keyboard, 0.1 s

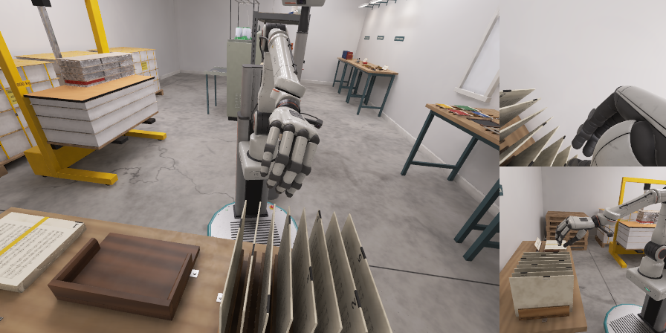R 94 293 412, -27 80 -53, 19 -50 -85, 14, tips 22 48 176, 30 84 178, 6 84 178, -18 85 173, -39 88 155. Camera 616, 3 51 86, 100 -5 0

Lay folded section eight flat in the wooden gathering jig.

> d3 f6 s4 i1 q3 j2 x1
